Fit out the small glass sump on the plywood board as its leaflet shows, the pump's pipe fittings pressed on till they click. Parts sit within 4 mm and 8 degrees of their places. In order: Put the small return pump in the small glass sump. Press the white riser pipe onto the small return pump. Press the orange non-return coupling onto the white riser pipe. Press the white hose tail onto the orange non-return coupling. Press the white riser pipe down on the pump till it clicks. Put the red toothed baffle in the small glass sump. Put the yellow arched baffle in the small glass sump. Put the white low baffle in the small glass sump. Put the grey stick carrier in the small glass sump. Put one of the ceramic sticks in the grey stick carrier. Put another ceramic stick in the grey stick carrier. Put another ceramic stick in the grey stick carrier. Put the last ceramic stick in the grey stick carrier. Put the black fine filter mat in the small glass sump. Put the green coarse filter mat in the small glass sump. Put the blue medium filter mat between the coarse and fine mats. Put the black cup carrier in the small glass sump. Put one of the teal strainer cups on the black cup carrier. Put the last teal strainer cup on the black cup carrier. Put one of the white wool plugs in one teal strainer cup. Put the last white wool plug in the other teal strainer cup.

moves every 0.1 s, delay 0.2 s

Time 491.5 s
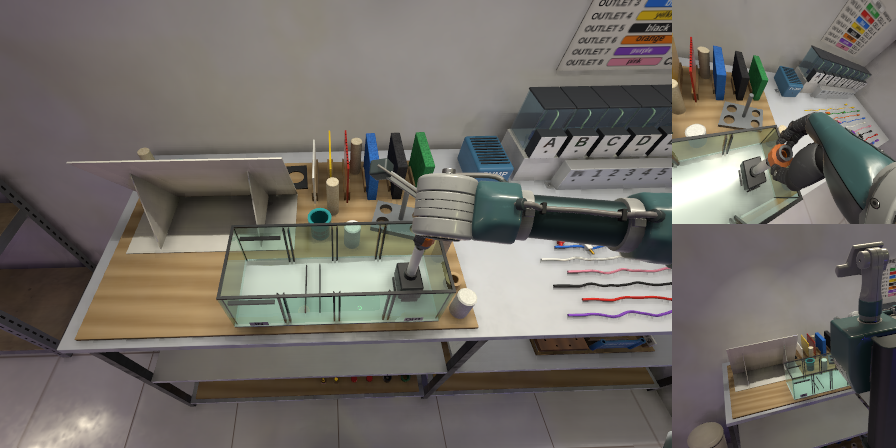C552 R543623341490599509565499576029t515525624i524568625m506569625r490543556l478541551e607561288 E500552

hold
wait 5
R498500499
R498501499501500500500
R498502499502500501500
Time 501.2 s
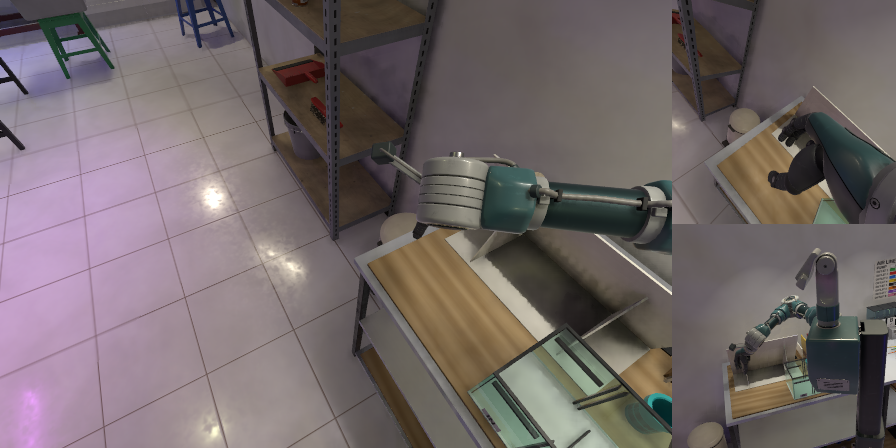C552 R542615342489599512565498576048t515515625i524578626m507578625r490540566l479539559e606558292 E500552

B518491575
B516492569
B515493562
B513494553
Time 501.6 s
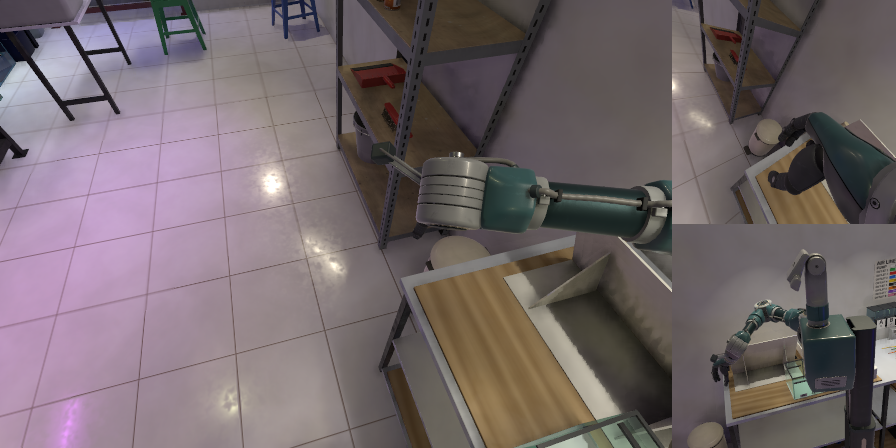C552 R542614341489599512565498576048t515515625i524578626m507578625r490540566l479539559e607558290 E500552

B510494544
B507496532
B505497521
B503499509
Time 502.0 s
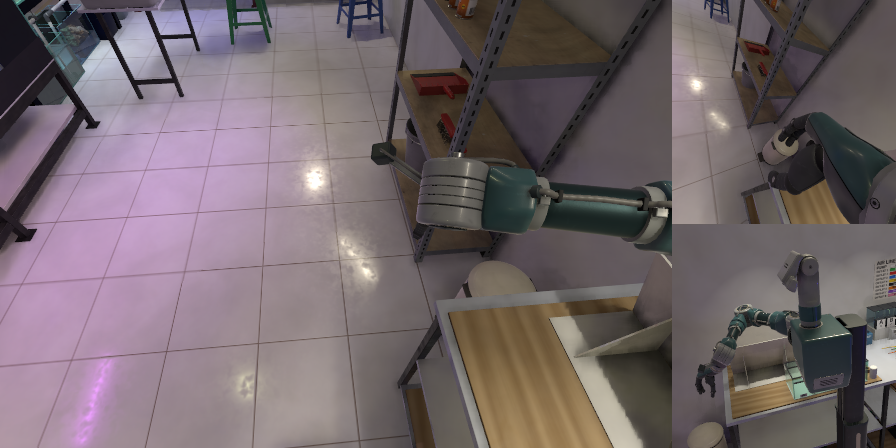C552 R542615341489599512565498576048t515515625i524578626m507578625r490540566l479539559e608558288 E500552

hold
hold
hold
hold
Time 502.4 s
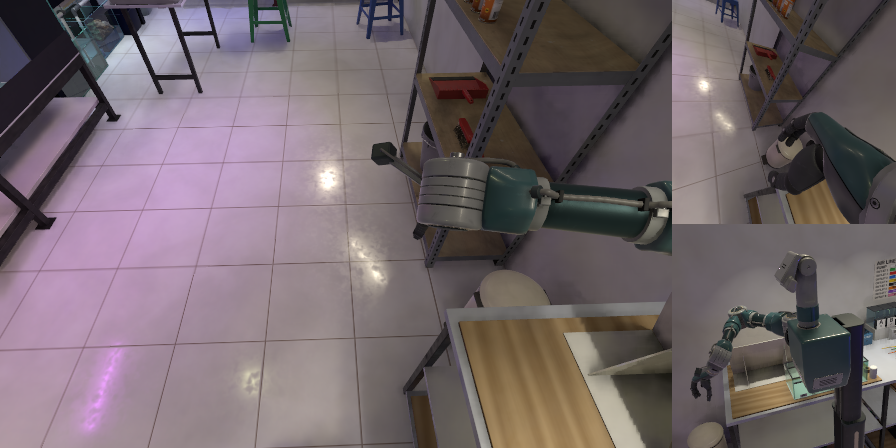C552 R542614341489599512565498576048t515515625i524578626m507578625r490540566l479539559e608558287 E500552

hold
E495500
E478498
E450496
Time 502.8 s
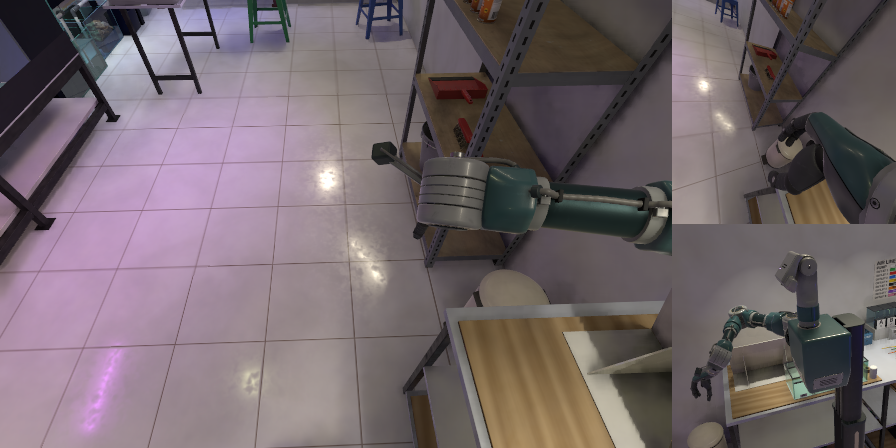C552 R543615342489599512565498576048t515515625i524578626m507578625r490540566l479539559e608558287 E500552

E417492
E387489
E363487
E347486
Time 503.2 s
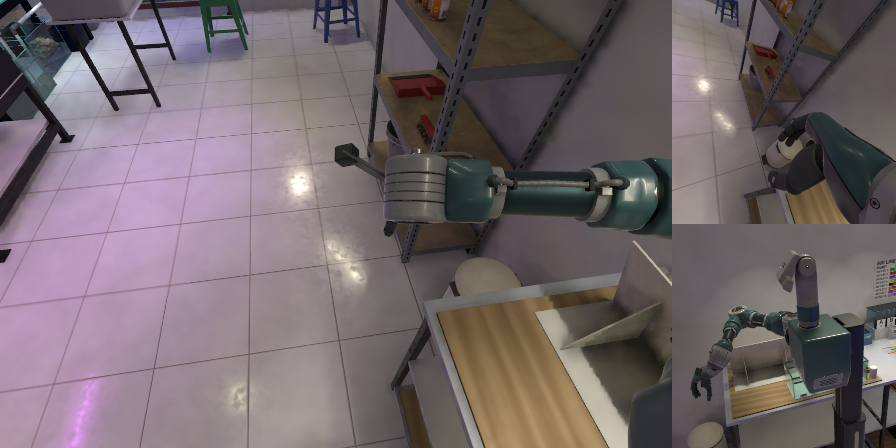C551 R517615347487599510546498589048t515515625i524578626m507578625r490540566l479539559e593558309 E487551

E340485
E343485
E355486
E376488
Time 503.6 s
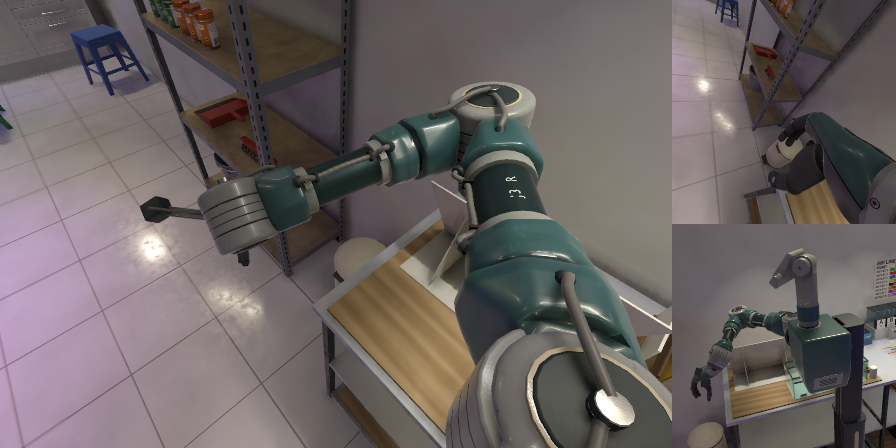C547 R445616333484599500484498599048t515515625i524578626m507578625r490540566l479539559e529559347 E451547

E405491
E439494
hold
hold
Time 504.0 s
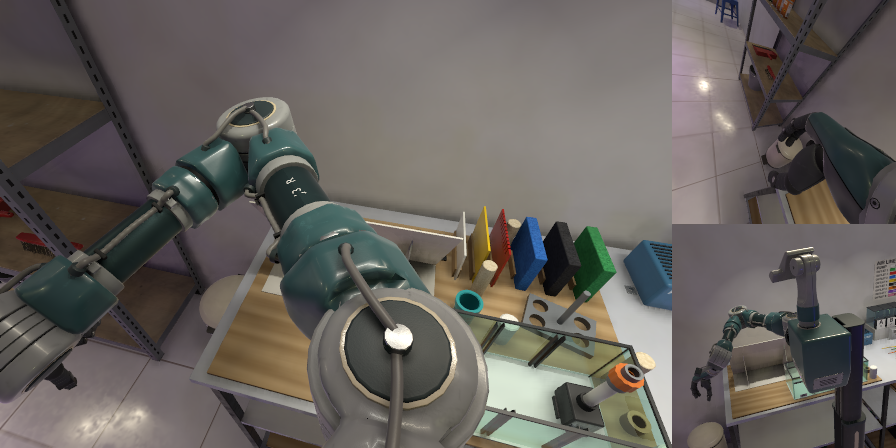C544 R402617290486599492438498578048t515515625i524578626m507578625r490540566l479539559e468560344 E421544

hold
hold
hold
hold
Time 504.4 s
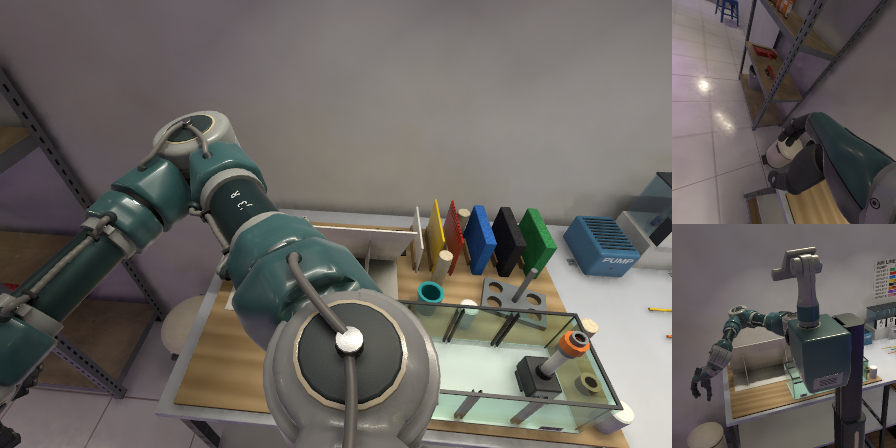C544 R398617283486599491432498573048t515515625i524578626m507578625r490540566l479539559e459561341 E417544

R500501509t500502500i500499500m500499500
R499502520500501500500t500505500i500495500m500494500
R499503532500502500500t500505500m500490500
R499504540501503500500t500505500i500494500m500496500
R499506547501503499500t500504500i500494500m500496500
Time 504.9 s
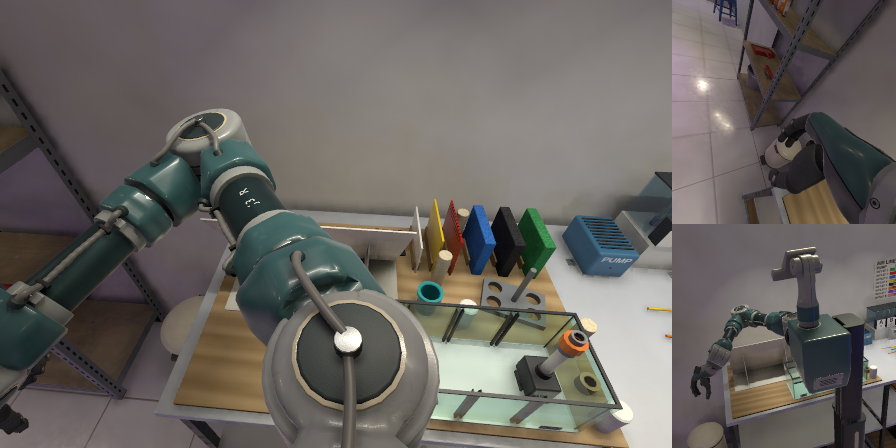C544 R397618289487599491433498574041t515518625i524575626m507574625r490540566l479539559e463561344 E417544

R499507551501503499500t500504500e535496514
R501507553500504499500t500501500i500499500m500499500
R503506553501504499500t500507498i499496499m499497499r500500499
R505507553501504499500t500502500i500499500m500499500r499500500
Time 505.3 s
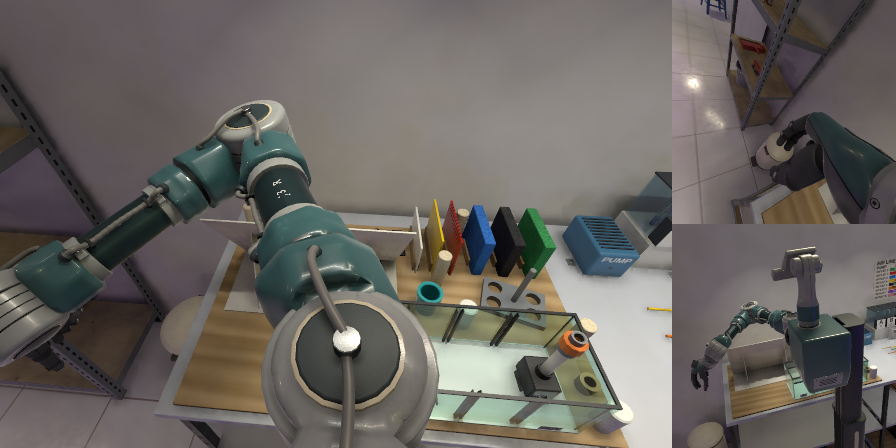C544 R396621309488599492436498577031t515523625i524568626m507568625r490540566l479539559e476561349 E417544

R507507553501504500500t500505499i500497499m500498499r500500499
R510507552501505500500t501509498i500495499m500496499r500500497l500500498
R512507552501505499500t500499500i500501500m500501500r500500501l500500501
R514507551501505499500m500502501
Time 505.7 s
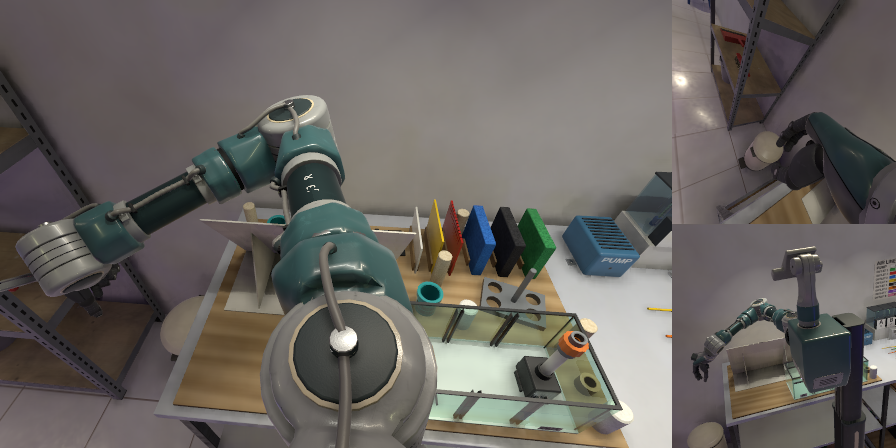C544 R399625335489599494442498581021t516530623i523565625m506566624r490540565l479539559e493560354 E417544

R516508551501505499500r500500502l500500501
R519508550501505499500
R521507549501505499500
R524507548501505499500
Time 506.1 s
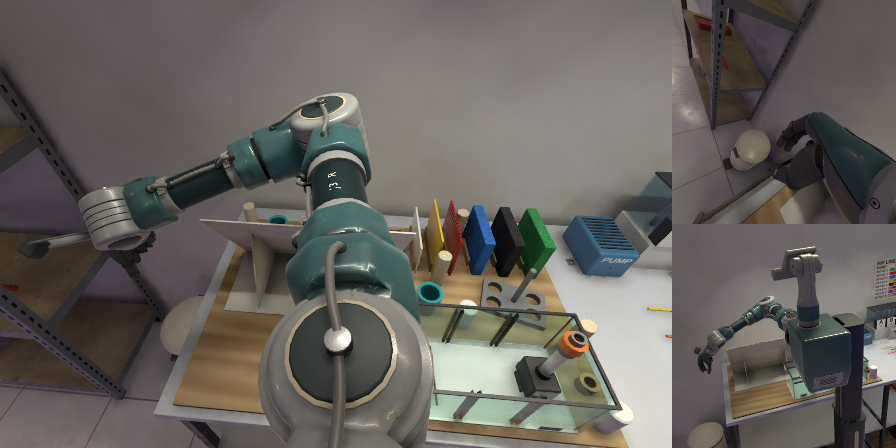C544 R405628358491599496448499585026t515526624i524567625m506567625r490540566l478539560e503560354 E417544

R525507547501506499500
R528508546501506498500
R530508544501505498500
R533508542501505499500
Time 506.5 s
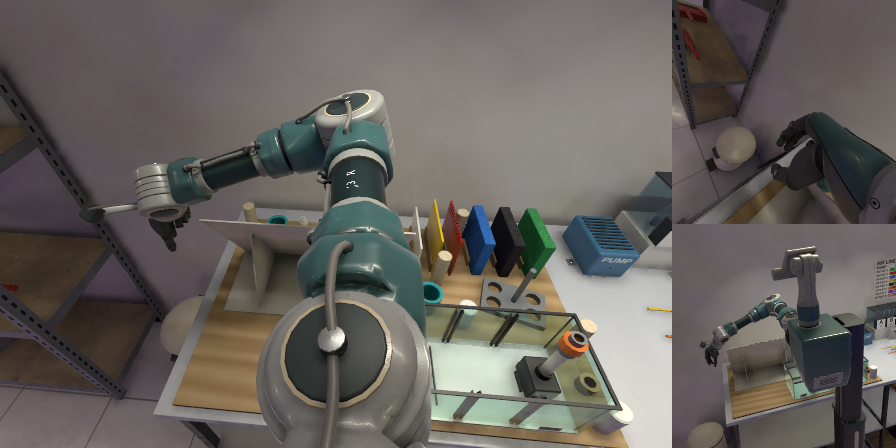C544 R416632378493600497454499589027t515526624i524567625m506568625r490540566l478539559e511559354 E417544

R535507541501505499500e517499498
R537507540501505498500
R539507539501505498500
R540507537501505499500
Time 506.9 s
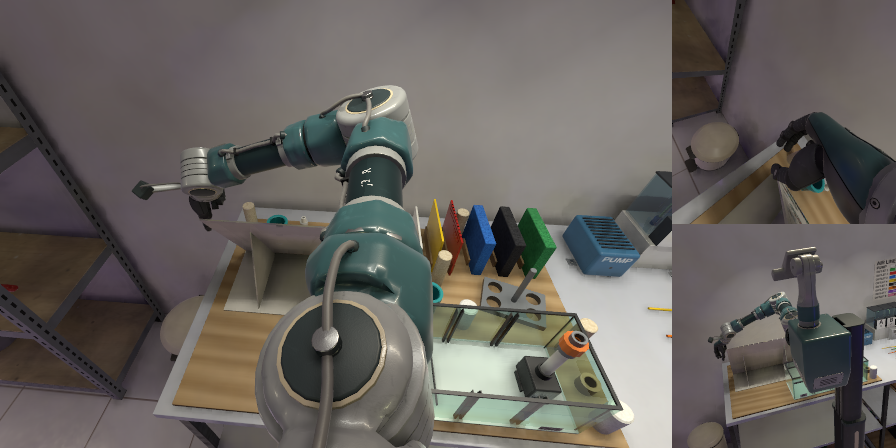C544 R430635396495600498461500592027t515526624i524567625m506568625r490540566l478539559e518557353 E417544

R542507535501505499500
R543507533501505499500
R544507531501505499500
R545509530501504499500
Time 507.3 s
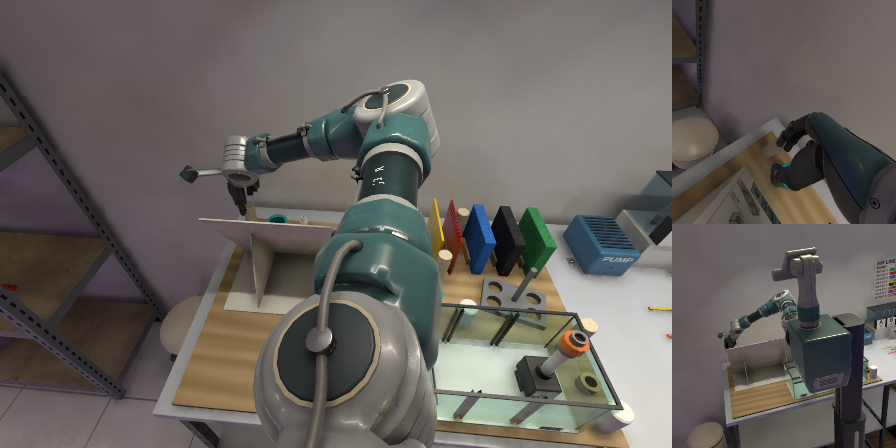C544 R447638412497600500467499595027t515526624i524567625m506568625r490540566l478539559e524555352 E417544

R545511528500504498500
R545516526500504498500
R542522522501504499500
R534528516501503499500
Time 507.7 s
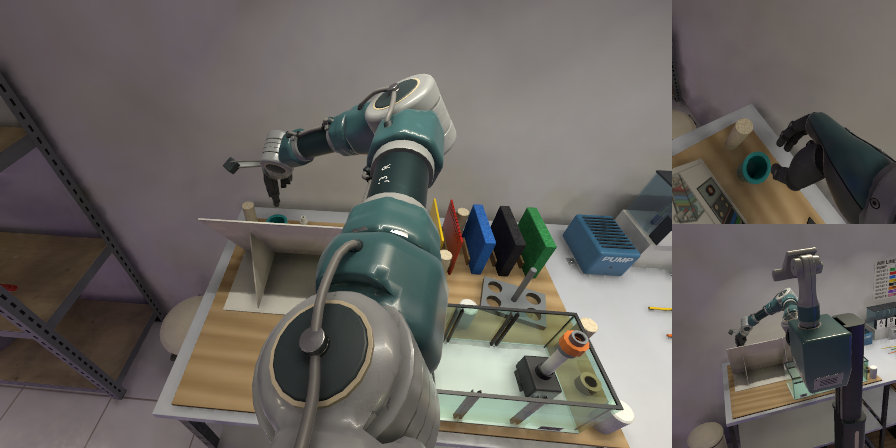C544 R466643425499600500473500596027t515526624i524567625m506568625r490540566l478539559e526553351 E417544

R524531510500503499500
R513529505
R506524502501501500500
R503517499
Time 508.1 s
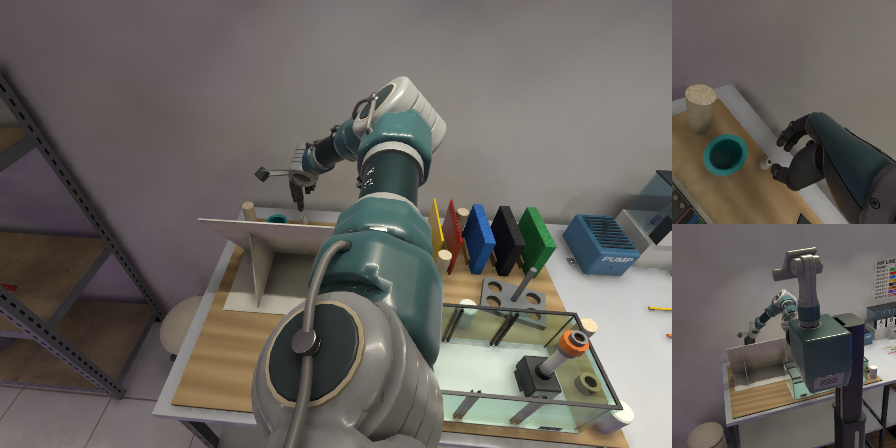C544 R477656430500600500477500597027t515526624i524567625m506568625r490540566l478539559e521556352 E417544

R501510497
R500505497
R500502497500501499500
hold
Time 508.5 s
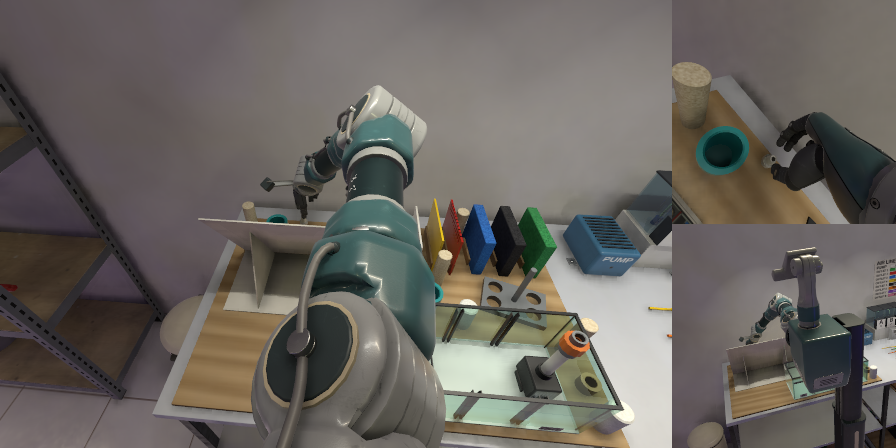C544 R478661431500600500477500597027t515526624i524567625m506568625r490540566l478539559e517558353 E417544

R500500496
hold
hold
hold
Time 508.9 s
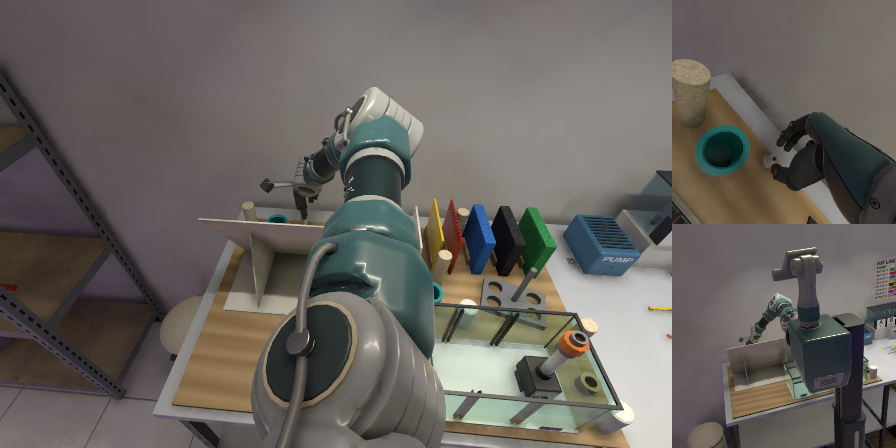C544 R478662431501600500478500597027t515526624i524567625m506568625r490540566l478539559e516559353 E417544

hold
hold
R500498495
hold
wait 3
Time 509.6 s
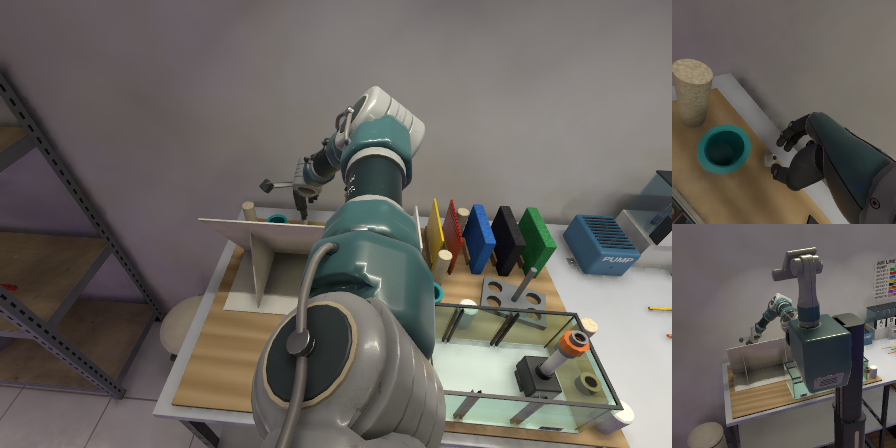C544 R478662431501600500478500597027t515526624i524567625m506568625r490540566l478539559e517558353 E417544

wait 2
R500505497501500501500
R500511497
R500514497501499500500
R500513497
R500509497
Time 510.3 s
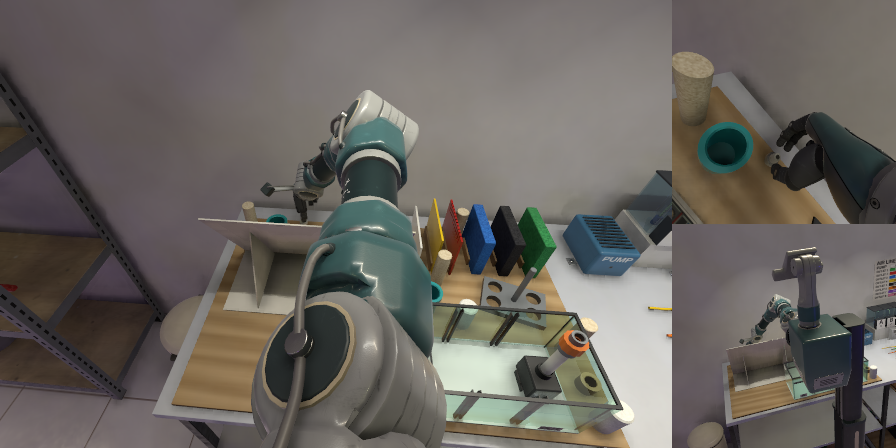C544 R478665431500600501477499597027t515526624i524567625m506568625r490540566l478539559e513560353 E417544

R501506497
hold
hold
hold
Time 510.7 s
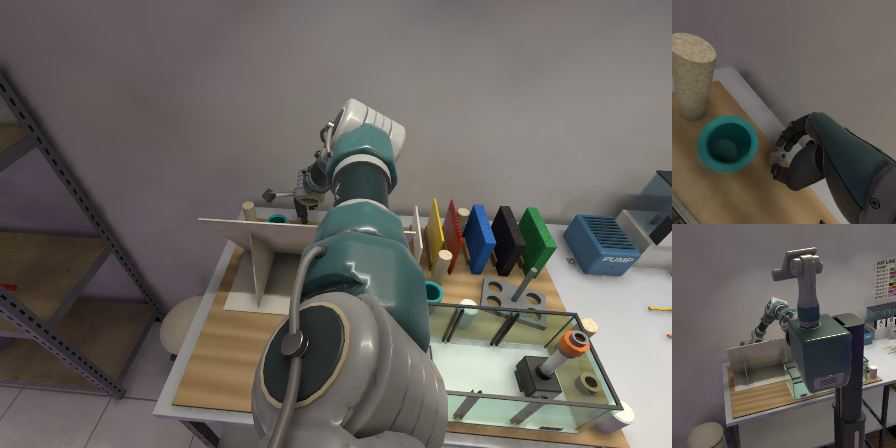C544 R477669431500600501477499597027t515526624i524567625m506568625r490540566l478539559e511562354 E417544

Rt500504500i500496500m500496500
hold
Ri500496500m500496500
Rt500503500i500496500m500496500
Ri500496500m500496500
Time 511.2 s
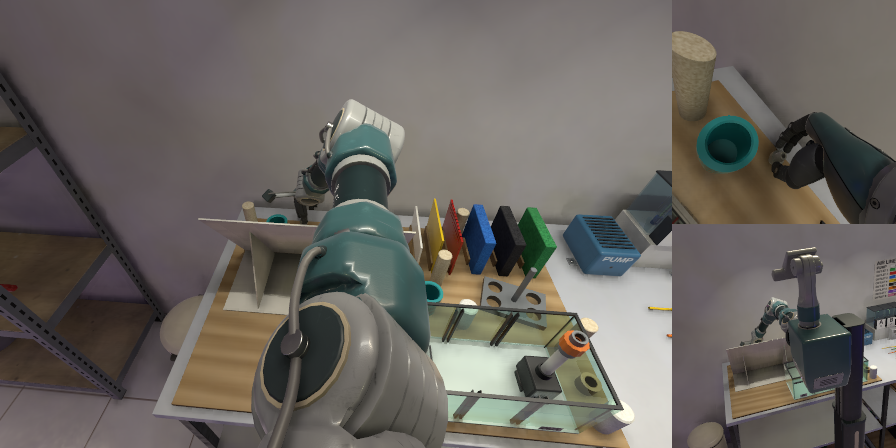C544 R477669431500600501477499597020t515529624i524564625m506564625r490540566l478539559e511563354 E417544

Rt500503500i500496500m500495500
Rt500503500i500496500m500495500
Rt500503500i500496500m500500501
Rt500499500i500496500m500501500
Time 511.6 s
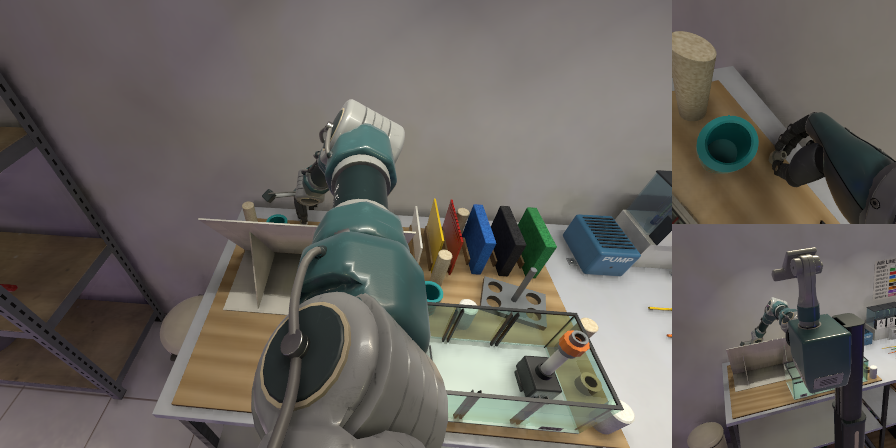C544 R478669431500600501477499597012t515532624i524559625m506559626r490540566l478539559e511563354 E417544

Ri500495500
Rt500505499i500499499m500496498
Rt501512497i499498499m500493498r500500497l501500498
Rt502518495i498496498m499491497
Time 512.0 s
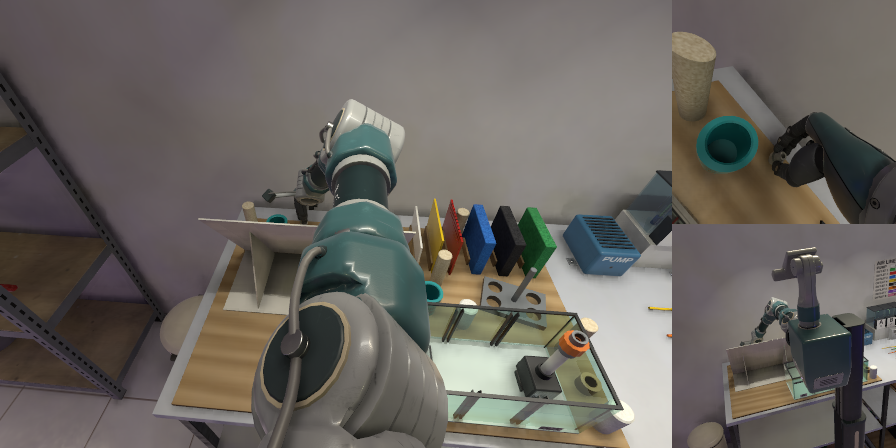C544 R478669431500600501477499597011t515531624i524555626m506559625r490540566l478539559e511563354 E417544

Rt501513496m499492497r500500497l501500497
Rt501510497i499495498r500500497
R500500495t501508497r500500497l501500498
Rr500500497l500500498
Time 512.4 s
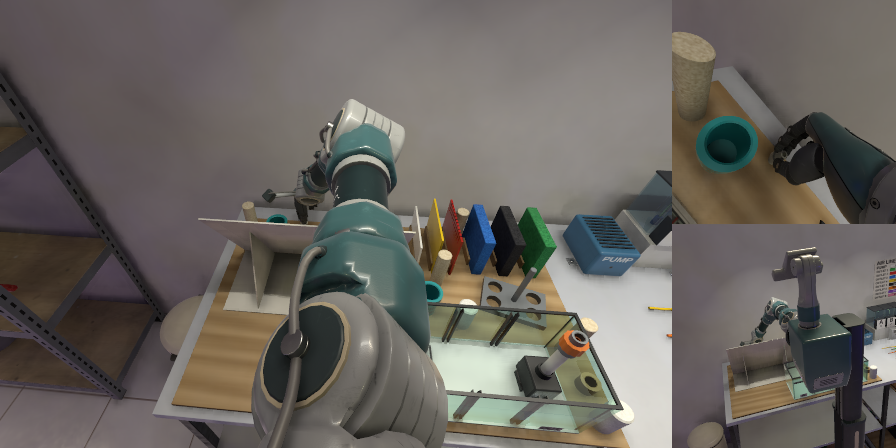C544 R478669431500600502477499597008t515535624i523556625m506559626r490540562l479540556e511562354 E417544

Rt501510497r500500497l500500498
Rt501509498i499497499l500500498
Rr500501497l500501498
Rt501510497l500501498
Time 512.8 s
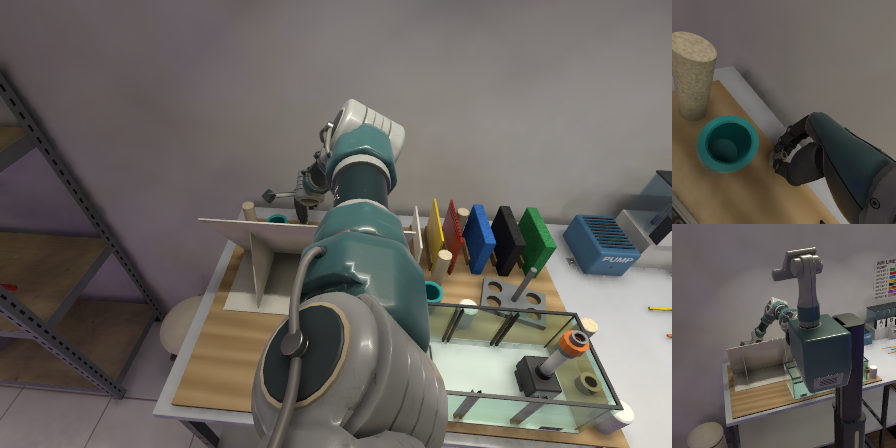C544 R477669431500600502477499597009t515534624i523556625m506559626r490540559l479540554e511562354 E417544

Rt501512496i499495498m500491496
Rt501513496r500501499l500501499
Rt502514496i499494498m500490495l500501499
Rr500502499
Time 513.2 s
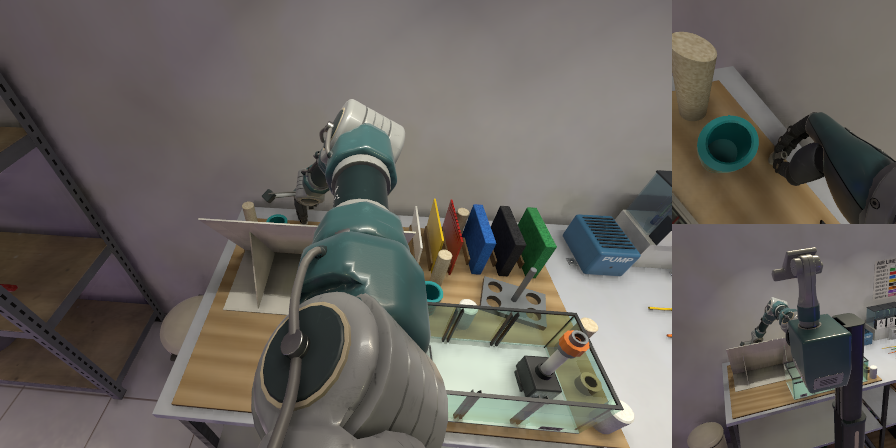C544 R477669431500600502477499597008t515534624i523556625m506559626r490541557l478541552e511562354 E417544

hold
R500496496
R500489496
R499480495500497500500t501511496i500496498r499501500
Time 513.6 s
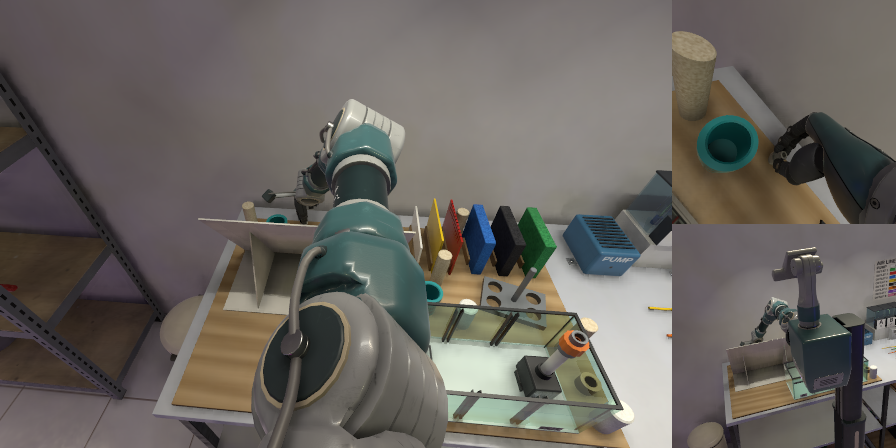C544 R477668431500600501477499597008t515534624i523555625m507559626r490542556l478542551e511562354 E417544

R497471493500493500500t501509497i500497499m499491496
R492466490501488500500
R485464486501484500500i499498499
R478467482500482500500i499497499m499491495
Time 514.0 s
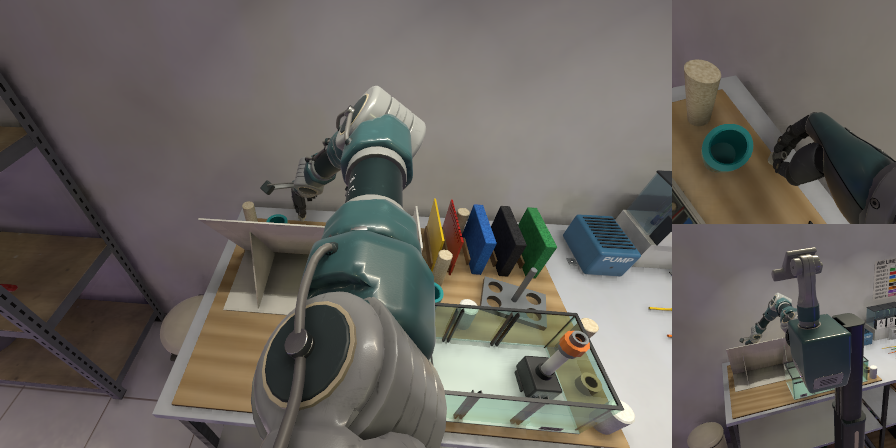C544 R476658430500600502468498595008t515534624i524555625m506559626r490543556l478542551e520556353 E417544

R475472481500481500500t502511497i499496499m499490495
R474478480501481500500t502510497i499497499m500491495
R474481480501481500500t501511496i499496498
R473484479500481500500t501509498i499497499
